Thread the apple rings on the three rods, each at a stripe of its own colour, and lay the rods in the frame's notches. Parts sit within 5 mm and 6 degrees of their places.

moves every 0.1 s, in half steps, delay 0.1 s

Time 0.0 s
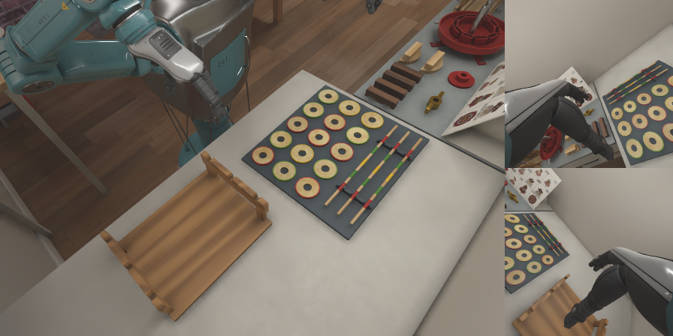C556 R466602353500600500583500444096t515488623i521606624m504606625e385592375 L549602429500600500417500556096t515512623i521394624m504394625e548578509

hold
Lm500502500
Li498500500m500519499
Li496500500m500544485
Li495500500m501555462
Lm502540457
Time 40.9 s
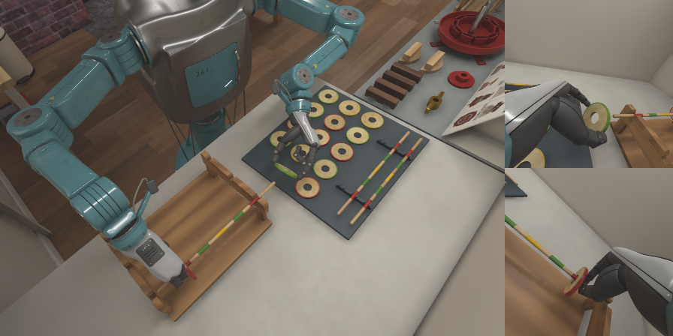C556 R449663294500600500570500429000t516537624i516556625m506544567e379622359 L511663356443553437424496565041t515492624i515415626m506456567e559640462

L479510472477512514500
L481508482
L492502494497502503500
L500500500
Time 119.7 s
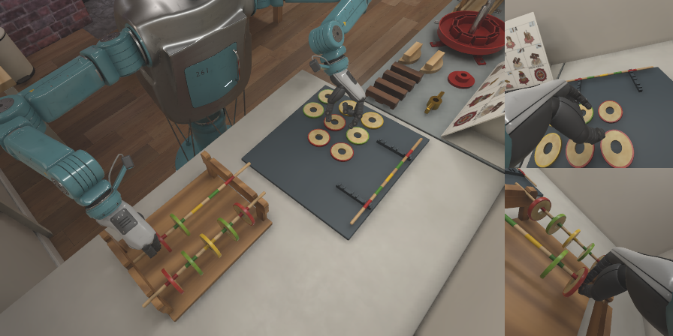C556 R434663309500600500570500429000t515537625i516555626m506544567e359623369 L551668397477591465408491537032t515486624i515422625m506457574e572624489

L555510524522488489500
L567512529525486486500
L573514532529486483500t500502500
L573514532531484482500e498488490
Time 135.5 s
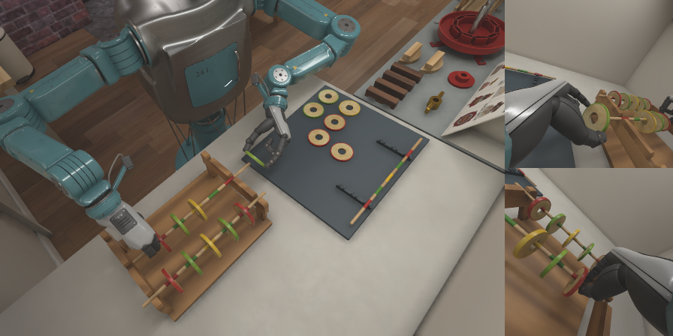C556 R434663309500600500570500429000t515537625i516555626m506544567e359624369 L493663366434539435430500571040t515491625i515416625m506456566e559648465

L489500490495500503500
R502500500502498500500 L477500481490500509500
L469502474488500511500e468550485
L471502472490500511500e466550486
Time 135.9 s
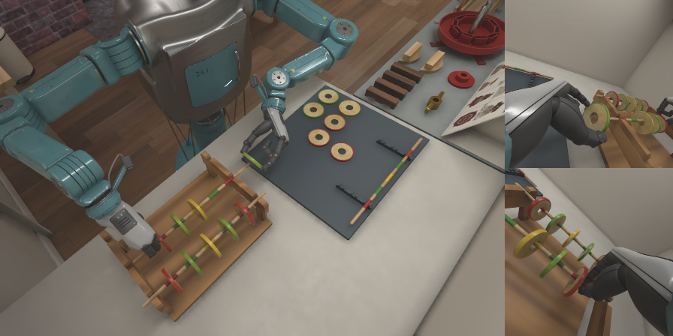C556 R434663309500600500570500429000t515537625i516555626m506544567e359623369 L490663364433535434430500571040t515491625i515416625m506456566e557652463

R500498502 L478496478494500508500e476528485
R500496500 L487488487
R500482500 L492476492
R500468500 L494466493
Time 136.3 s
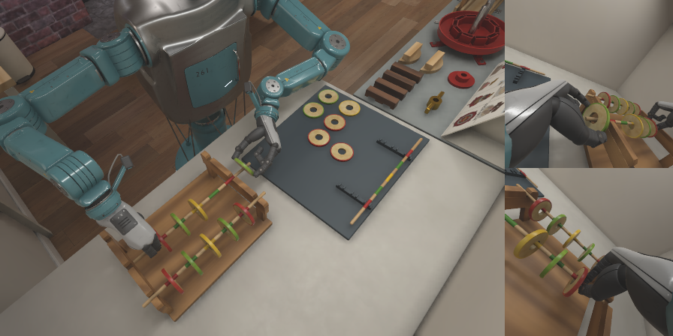C556 R434663309500600501571500429000t515537625i516555626m506544567e359624368 L485662359431528433430500571040t515491625i515416625m506456566e552658460

R500456500 L492456494501500498500
R500452500 L489450490506500492500e499444471
R500464500 L479460480513500487500e490430457
R500482500 L468476469518500481500e473430447
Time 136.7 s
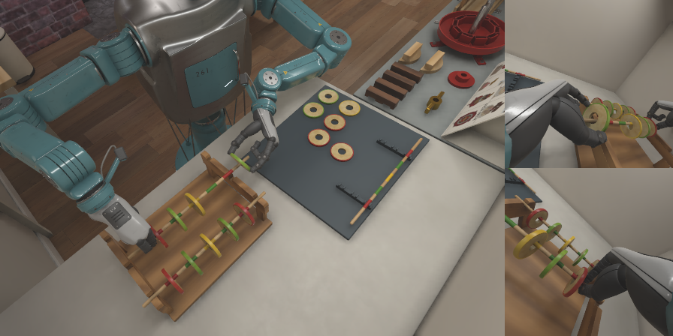C556 R434654309500600501571500429000t515537625i516555626m506544567e360622368 L484653358432531433430500571040t515491625i515416625m506456566e551651456

R500494500 L453490456517500484500e451448442
R500498500 L444498445510500489500e439466442
R498516500 L452514452506500492500
R500536500 L465532465506500492500
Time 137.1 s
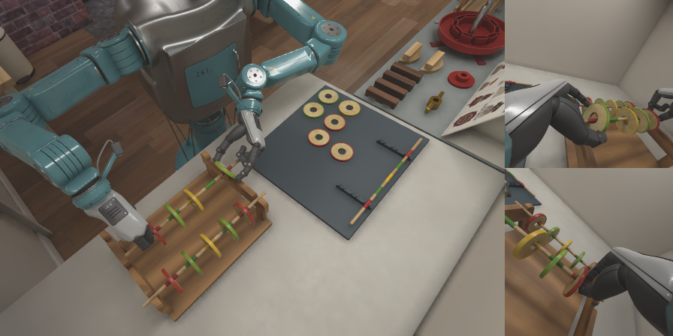C556 R434652309500600501571500429000t515537625i516555626m506544567e361621368 L475651349436545437430500571040t515491625i515416625m506456566e542639444

R500546500 L476544479508500492500
R500550502e493504504 L483548488510500489500
R500536500 L488538493513500485500
R500514500 L490522494518500481500
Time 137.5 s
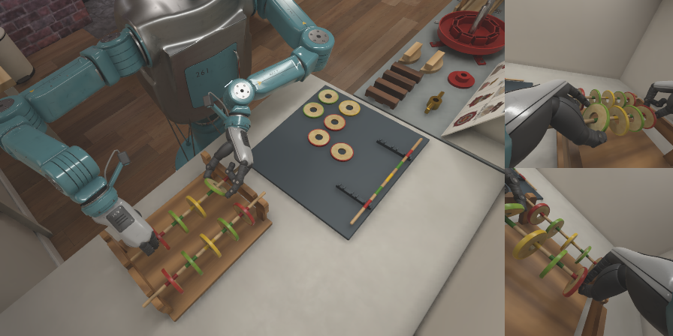C556 R434661309500600501571501429000t515537625i516555626m506544567e359623368 L469659343439552440430500571040t515491625i515416625m506456566e534640439

R500504500 L495506495513500487500
hold
L502500500501498498500
L500500502
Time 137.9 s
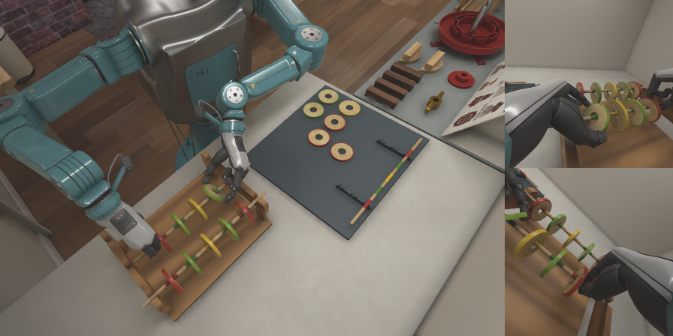C556 R434663309500600501571500429000t515537625i516555626m506544567e359623368 L468663343444563445430500572040t515491625i515416625m506456566e530637436

L498500500500500500500
L500500500
hold
hold
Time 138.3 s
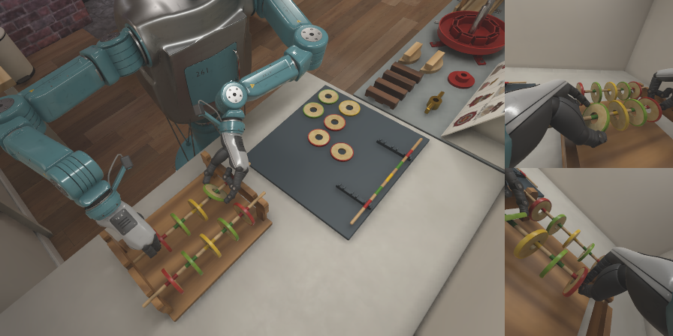C556 R434663309500600501571500429000t515537625i516555626m506544567e359623368 L468663343445563445430500571040t515491625i515416625m506456566e530637436

hold
Lt500495500
Lt500498500i500502500
Lt500501500i500499500
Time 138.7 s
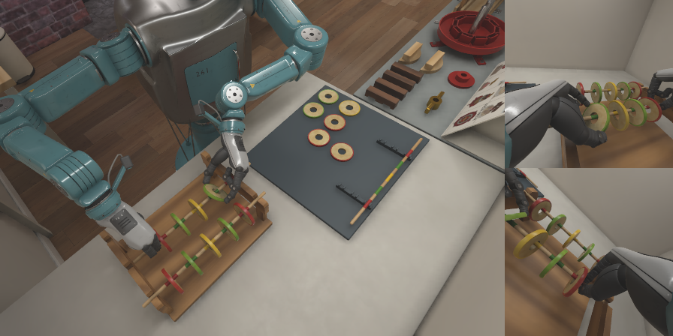C556 R434663309500600501571500429000t515537625i516555626m506544567e359623368 L468663343445563445430500571040t515491625i515416625m506456566e530637436

hold
Lt500502500i500498500
Lt500502500i500498500
Lt500504500i500496500
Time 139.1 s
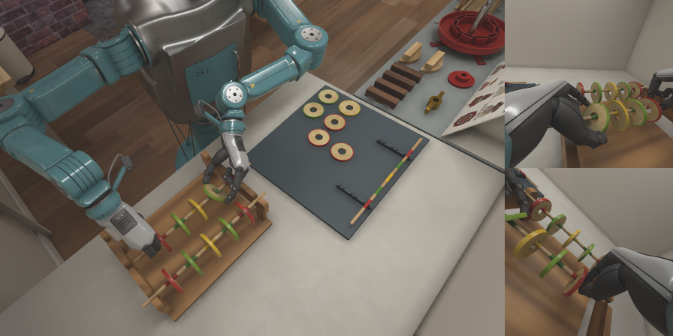C556 R434663309500600501571500429000t515537625i516555626m506544567e359623368 L468663343445563445430500571043t515492625i515414625m506456566e530637436

Lm500501503
Lm500501505
Lm500500506
Lm500500504
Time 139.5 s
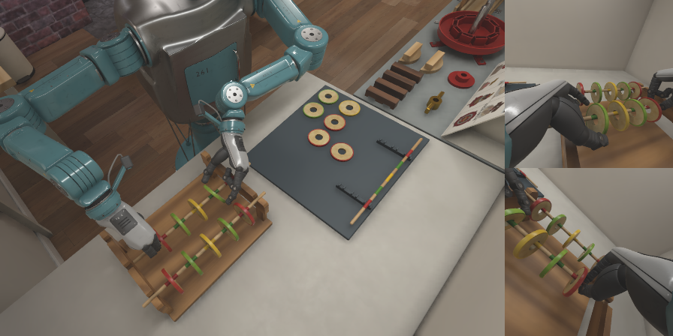C556 R434663309500600501571500429000t515537625i516555626m506544567e359623368 L468663343445563445430500571047t515496625i515410625m506457569e530637436

L505486505502498500500m500500503e506482501
L513464513506496499500e511466502
R506498509 L532448523511492495500e520452508
R517498519 L551444533516490490500e528426514
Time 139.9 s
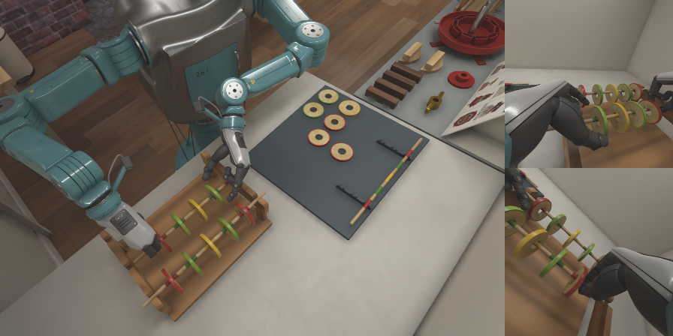C556 R434663309500600501571500429000t515537625i516555626m506544567e359623368 L469659344446564446429499570048t515496625i515410625m506457574e531633436

R527500527 L573454538522484487500e534418523
R532500529498500500500 L590468542527480485500e533436525
R532500529 L596482543529480485500e534452529
R526500525 L598494542529480485500
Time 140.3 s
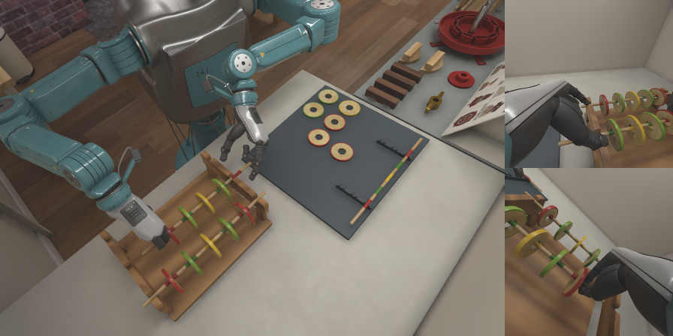C556 R439663314500600500570500429000t515537625i516555626m506544567e360623368 L484650352458576451421496561048t515496625i515410625m506457574e538619441

R518500516 L598510541529480485500
R509500510 L596526539529480485500
R503500505 L594538539529480485500e521494518
L594542539527480485500e521496518
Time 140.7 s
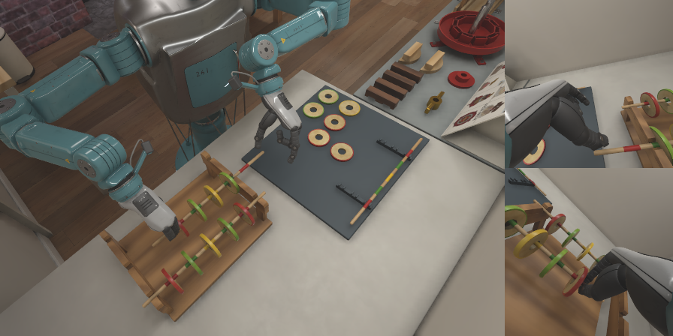C556 R443663318500600500571500429000t515537625i516555626m506544567e361622367 L506652361473589463412493548048t515496625i515410625m506457574e545614446

R498500499 L594542539527480485500e518502514
R494500493 L593542538527480485500e515504513
R489498486 L593542538527478485500e513504511
R481500480 L593542538527480485500e512510509
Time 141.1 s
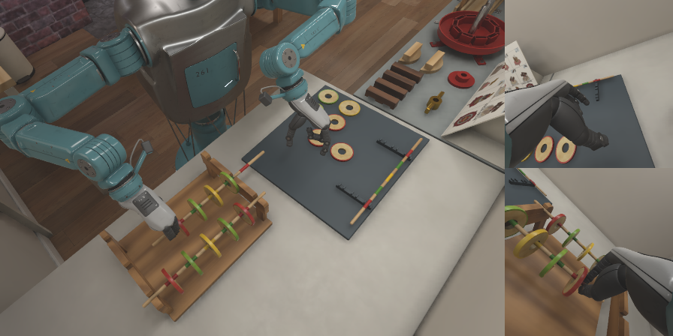C556 R443663318500600500571500429000t515537625i516555626m506544567e361623367 L526662370487597479406495533048t515496625i515410625m506457574e549614450

R474500475 L591546536525482486500e512514509
R471500472 L582550534520484489500e512514509
R471500472 L564546528515490492500e512518509
R476500475 L545540518509494496500
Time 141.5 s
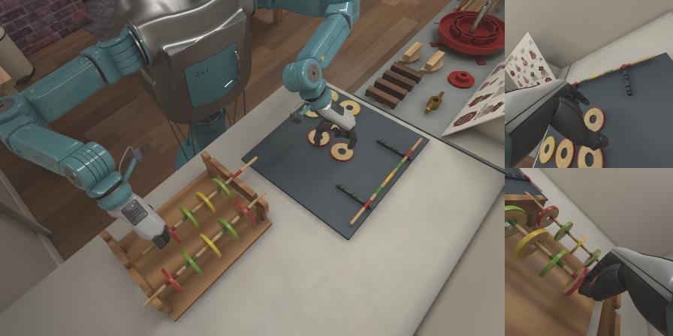C556 R438663313500600500571500429000t515537625i516555626m506544567e359623368 L546672379498600496402499519048t515496625i515410625m506457574e552617452

R484500483 L525526510
L511510504
hold
hold
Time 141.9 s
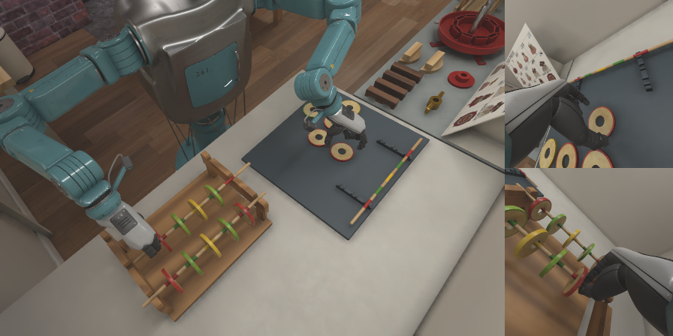C556 R434663309500600500571500429000t515537625i516555626m506544567e359623369 L552677382500600500401500516048t515496625i515410625m506457574e554620454

hold
hold
hold
hold
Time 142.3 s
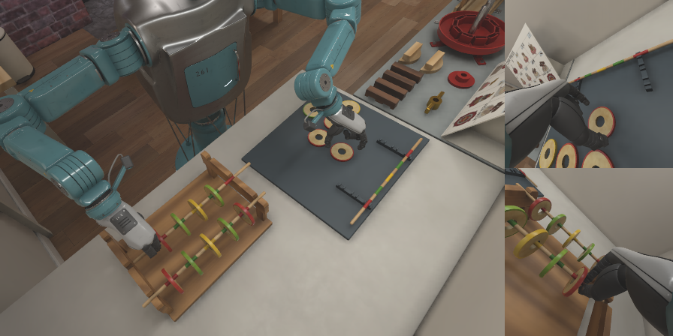C556 R434663309500600500571500429000t515537625i516555626m506544567e359623369 L552677382500600500401500516048t515496625i515410625m506457574e554620454

hold
hold
hold
L498512500t500503500i501497500
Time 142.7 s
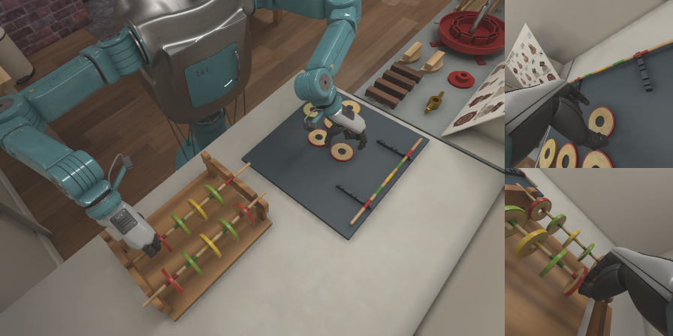C556 R434663309500600500571500429000t515537625i516555626m506544567e359623369 L552677382500600500401500516048t515496625i515410625m506457574e554620454

L498522500
L500528500
L500524500500500498500i500499500
L500514500
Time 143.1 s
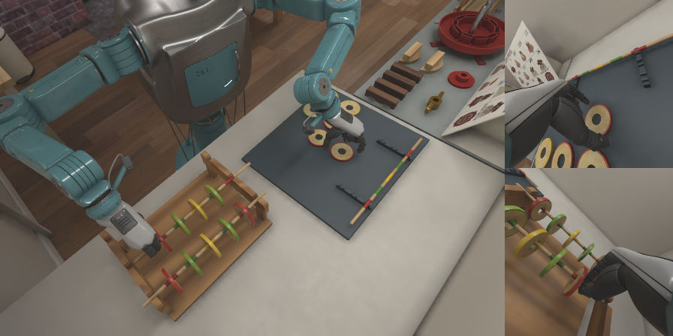C556 R434663309500600500571500429000t515537625i516555626m506544567e359623369 L552681382500600500401500516052t515499625i516408626m506457574e554622454

L500506500
hold
hold
L500500500
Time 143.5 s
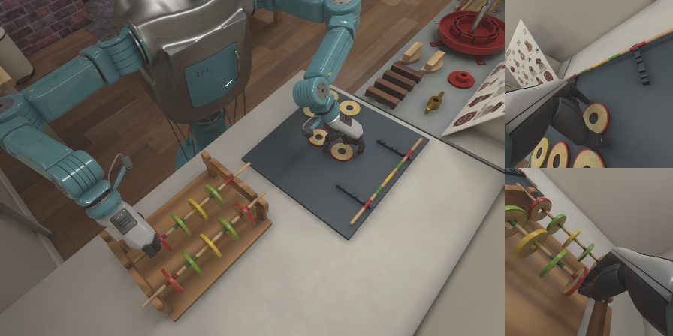C556 R434663309500600500571500429000t515537625i516555626m506544567e359623369 L552683382501600500401501516052t515499625i515407626m506457574e554623453

hold
Lt500496500i500505500
Lt500490500i500510500
Lt500489500i500511500
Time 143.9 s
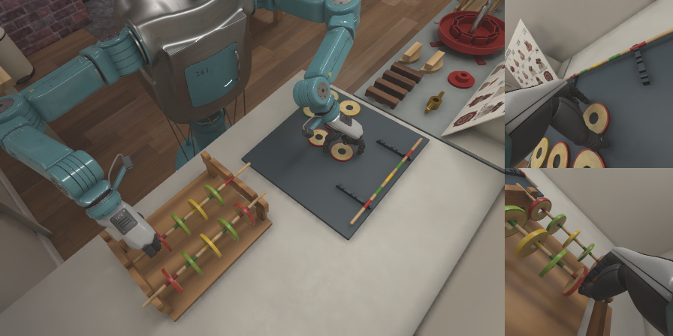C556 R434663309500600500571500429000t515537625i516555626m506544567e359623369 L552683382501600500401501516051t515498625i515408626m506457574e554623453

Lt500498500i499500500
Lt500497500i500503500m500500499
Li500504500m500500497
L498492500t500496500i501506500
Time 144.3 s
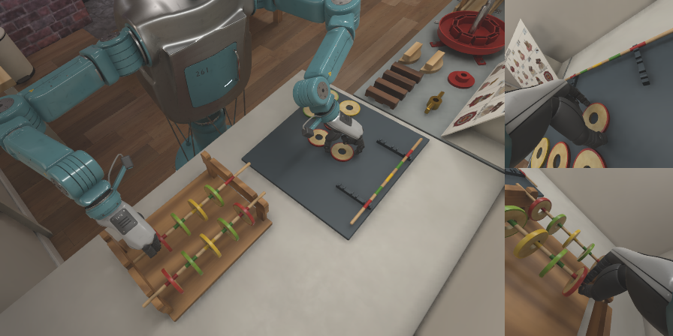C556 R434663309500600500571500429000t515537625i516555626m506544567e359623369 L552683382501600500401501516043t515493625i515414626m506457574e554623453

L494474499497502503500t500495500m500500497
L483460498487506507500m500500497
L466456496476512512500t500495500i500505500m500500497e524478531
L449456494465518518500m500500497
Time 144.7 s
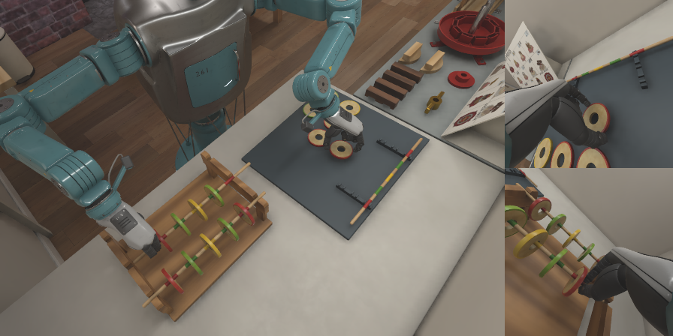C556 R434663309500600500571500429000t515537625i516555626m506544567e359623369 L550678381498600496402499518041t515492624i516416626m506456570e555621455

L434460491458522522500
L423464489455524525500
L415476487455524525500
L410484484457524525500e516530523
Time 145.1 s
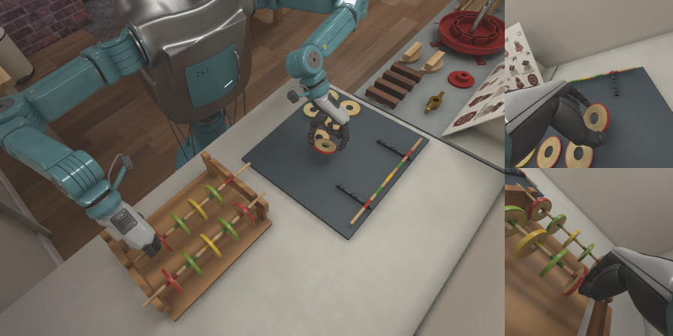C556 R434663309500600500571500429000t515537625i516555626m506544567e359623369 L536669379481593469406493534041t515492624i515416626m507456567e561621464

R500500500 L406486483454524523500e510536514
L406486483454526523500e506546509
L408490483455526525500e503558505
L411490482457524525500e496564499
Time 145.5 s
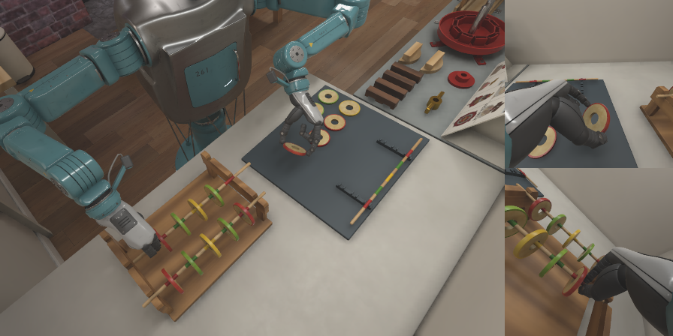C556 R434663309500600500571500429000t515537625i516555626m506544567e359623369 L515665374459574446416492553041t515492624i515416626m507456567e564628467

L415490481458522522500e488570493
L427496478463518519500e481568490
L446506474473514515500
L468508477482510510500
